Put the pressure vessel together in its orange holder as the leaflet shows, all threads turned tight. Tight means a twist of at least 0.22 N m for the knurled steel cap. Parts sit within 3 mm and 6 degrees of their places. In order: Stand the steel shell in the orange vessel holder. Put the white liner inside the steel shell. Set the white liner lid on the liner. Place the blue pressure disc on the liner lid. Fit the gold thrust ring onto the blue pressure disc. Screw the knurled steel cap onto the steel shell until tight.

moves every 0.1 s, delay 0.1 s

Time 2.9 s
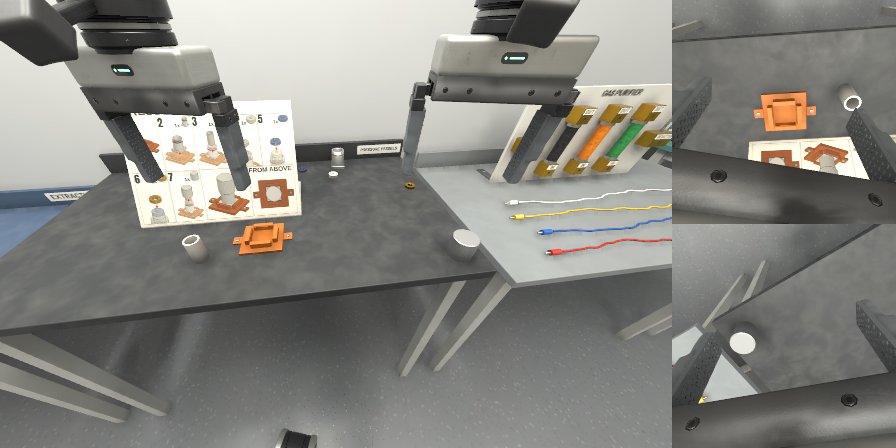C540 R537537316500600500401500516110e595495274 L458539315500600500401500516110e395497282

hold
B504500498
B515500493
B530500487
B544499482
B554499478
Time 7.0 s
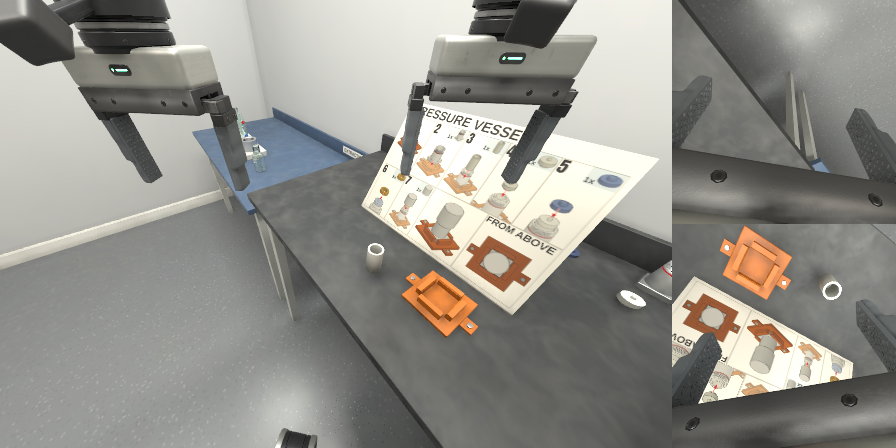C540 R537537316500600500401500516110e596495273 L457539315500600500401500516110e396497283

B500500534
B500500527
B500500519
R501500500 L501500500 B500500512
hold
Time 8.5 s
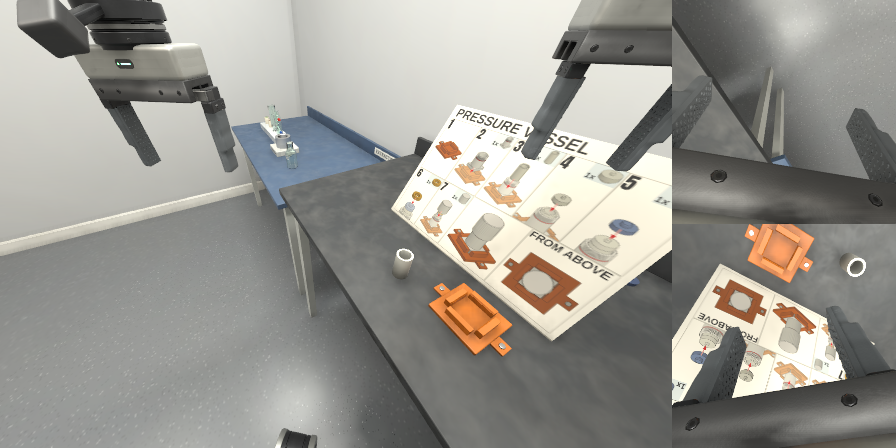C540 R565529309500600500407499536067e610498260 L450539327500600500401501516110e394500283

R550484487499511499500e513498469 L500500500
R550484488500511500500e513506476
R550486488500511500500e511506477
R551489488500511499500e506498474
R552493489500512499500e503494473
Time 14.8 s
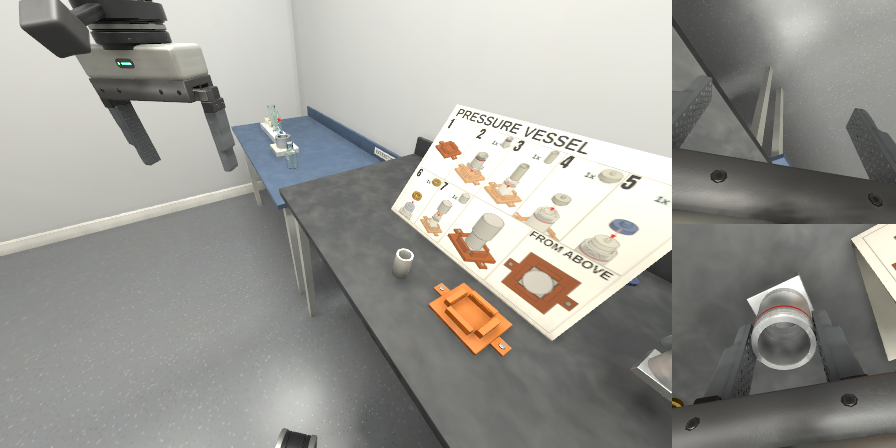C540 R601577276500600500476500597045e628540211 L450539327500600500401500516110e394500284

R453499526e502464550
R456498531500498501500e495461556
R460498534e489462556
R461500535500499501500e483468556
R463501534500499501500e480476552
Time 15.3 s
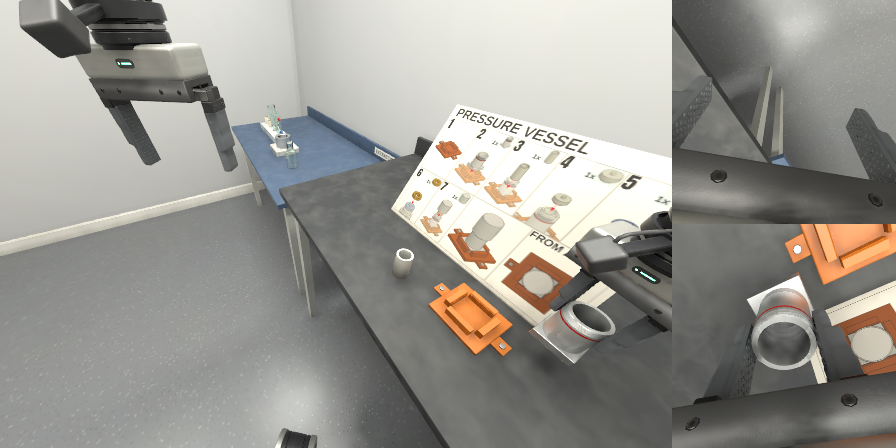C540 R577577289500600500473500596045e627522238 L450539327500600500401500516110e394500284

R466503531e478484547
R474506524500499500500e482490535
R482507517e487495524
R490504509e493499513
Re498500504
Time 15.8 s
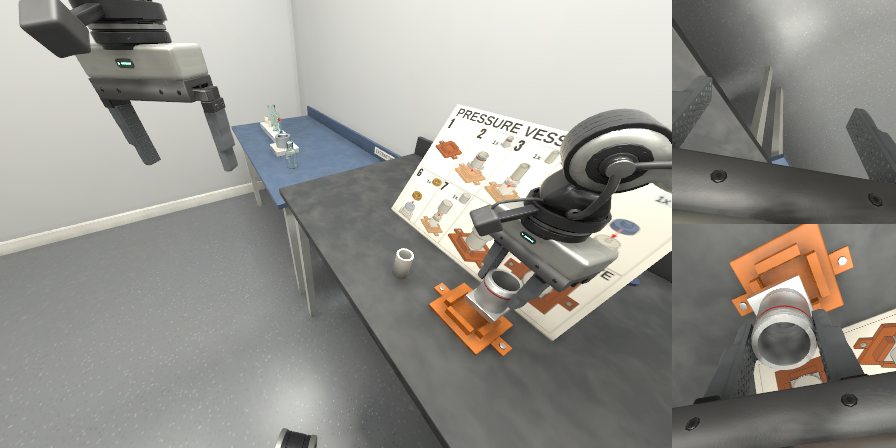C540 R562580304501600500471500596045e618514260 L450539327500600500401500516110e394500283

hold
hold
R499508500
R498517500
R498516500
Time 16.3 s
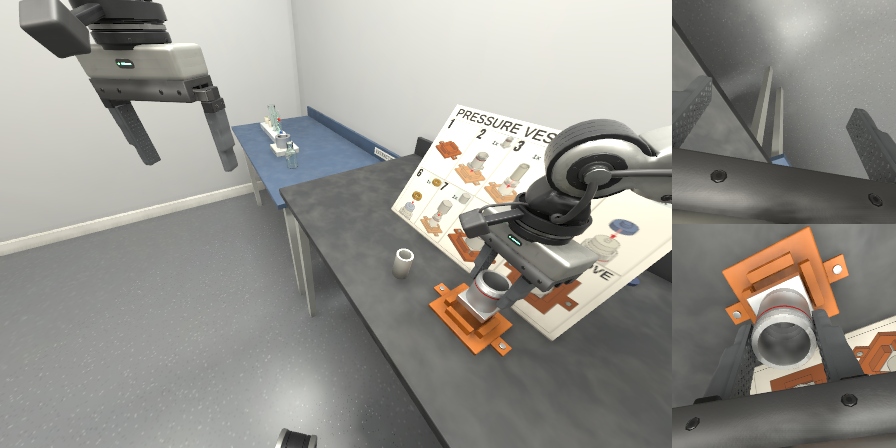C540 R561583304500600500471500596045e617515261 L450539327500600500401500516110e394500284

R499510500
R500507499
R500506499
R500505500e499499501
R500504500e499499501
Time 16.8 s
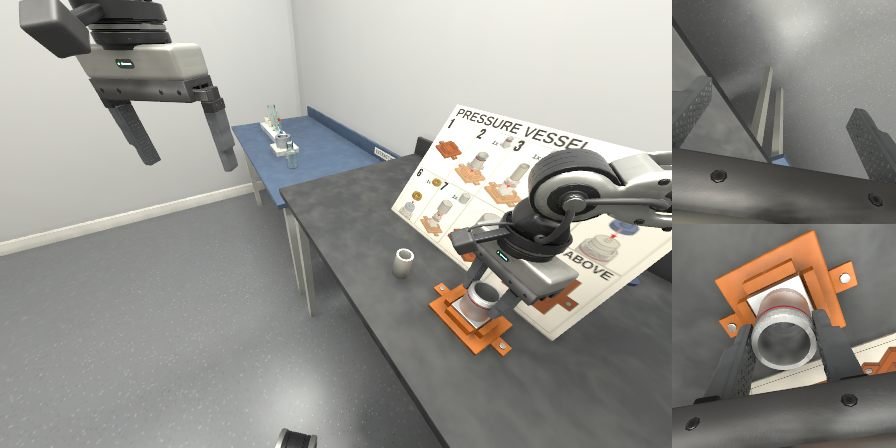C540 R561589304500600500471500596045e617517263 L450539327500600500401500516110e394500283

R500501500
hold
hold
R500501500501500500517
hold
R500501500500500500500
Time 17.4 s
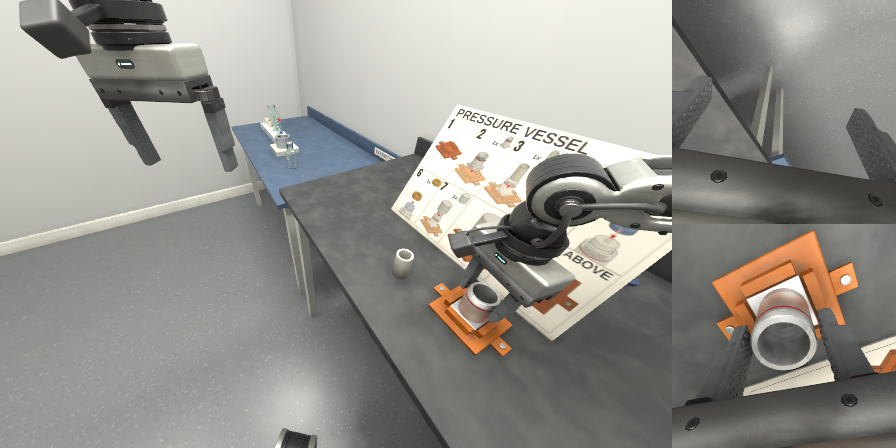C540 R561590305500600500471500596062e617517263 L450539327500600500401500516110e394500284

hold
R500494500
R500484500
R498471501
R495459504
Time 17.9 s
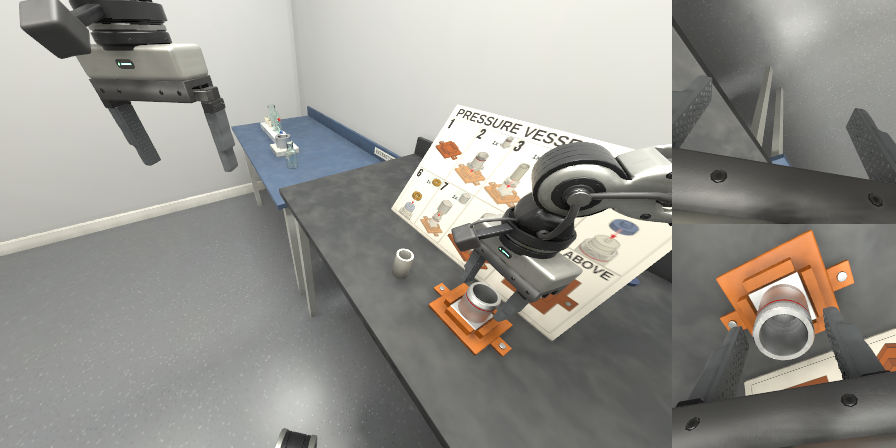C540 R561586305500600500471500596062e617516263 L450539327500600500401500516110e394500284

R487460511500501500500e487479507
R475473522e477480522
R467490531500501500500e469488534
R464505534e465495537
R464514533500501500500
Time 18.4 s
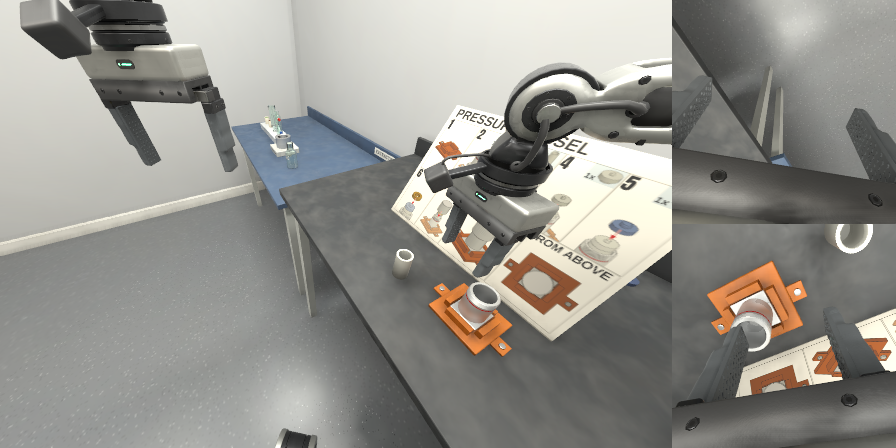C540 R549572315500600500472500596062e608508270 L450539327500600500401500516110e394500284

R467519530
R474520524501501501500
R484520516
R492515508
R497508503
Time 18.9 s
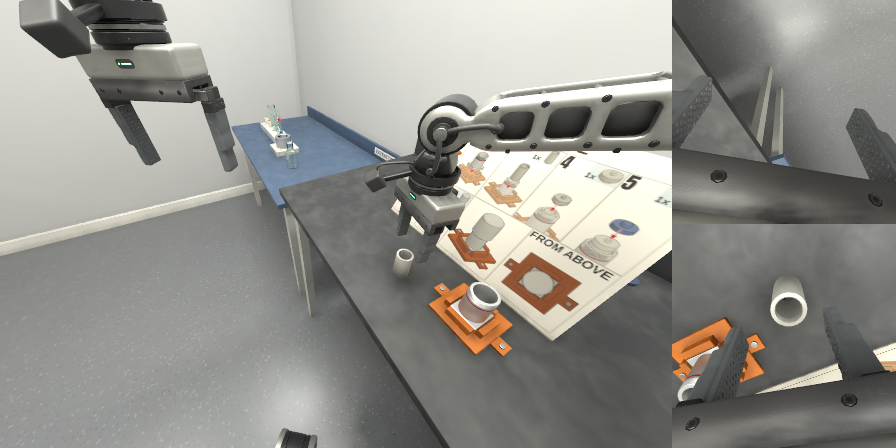C540 R535582328500600500474500597062e593511286 L450539327500600500401500516110e394500284

hold
R500500500
hold
R500503500
R501509500
R501514500
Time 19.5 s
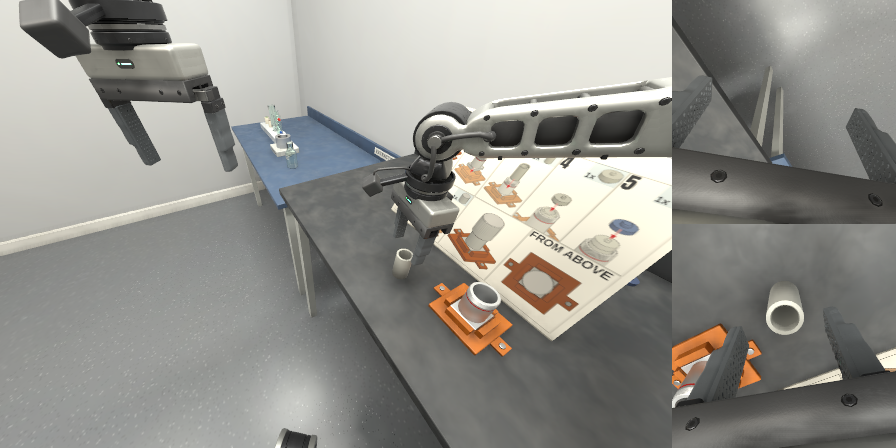C540 R535584328500600501474499597062e592512287 L450539327500600500401500516110e394500284

R501514500
R500511500
hold
R500501500
R500500500500500500460
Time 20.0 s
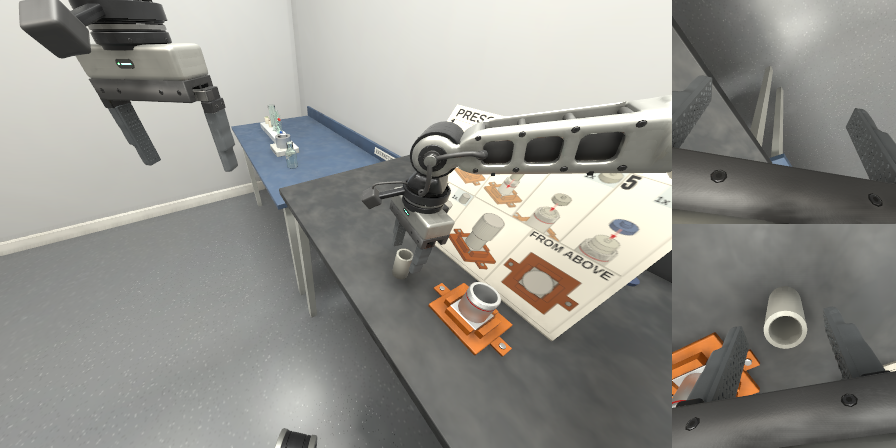C540 R535589328500600500474499597062e592515288 L450539327500600500401500516110e394500284

R500500500500500500460
R500500500500500500460
R500500500500500500490
R500500500500500500490
R500500500500500500490
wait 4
R501491499
R503481497
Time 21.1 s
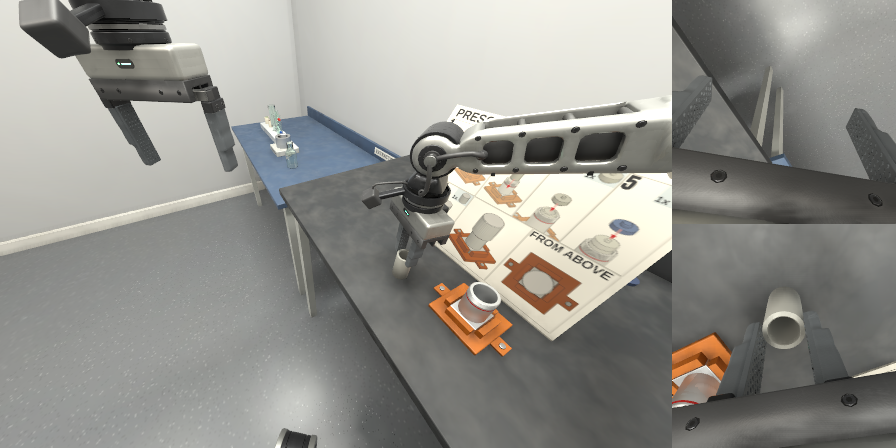C540 R535589328500600500474500597032e592515288 L450539327500600500401500516110e394500284

R509470491500501500500
R517465485
R523467479e522482475
R528473474499501500500
R531476472
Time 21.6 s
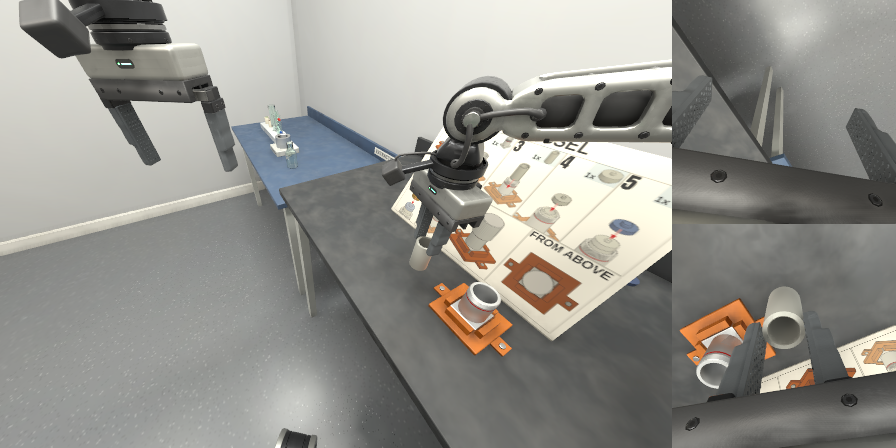C540 R542574322500600501475499597032e599508279 L450539327500600500401500516110e394500284

R532479471
R531485471500501499500
R528492473500502499500
R520502482
R511510491
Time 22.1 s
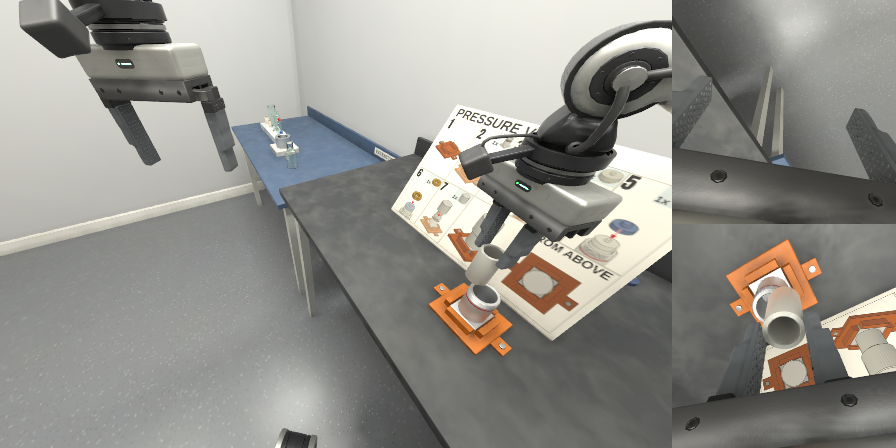C540 R558565307500600501477499597032e614507261 L450539327500600500401500516110e394500284

R504509497499500500500
R501504499
hold
hold
R500503500
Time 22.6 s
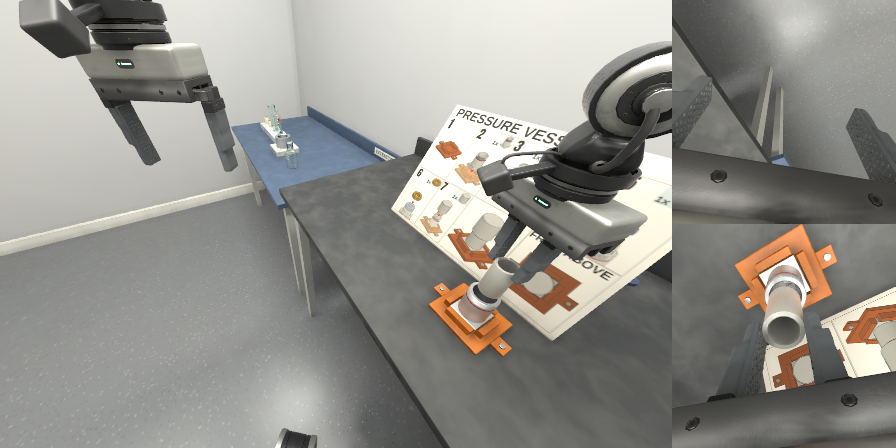C540 R561568304500600500477500597032e617510259 L450539327500600500401500516110e394500284

R500507501
R500509501
R500510501e499500501
R499516500
R500522500
